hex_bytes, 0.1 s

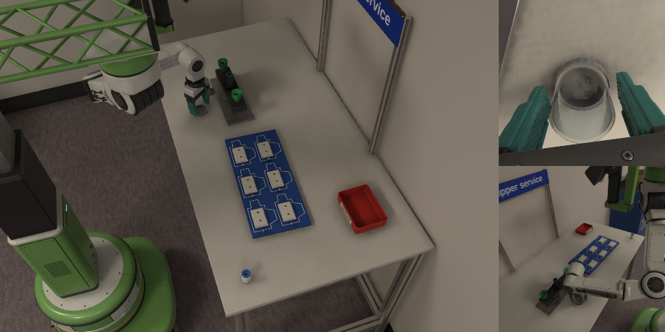R -243 1318 1338, 0 100 0, -59 0 -81, 68. Base. Camera 1348, -3 79 62, 100 4 0

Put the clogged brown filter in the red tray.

7FF7FF784800800800459800800800
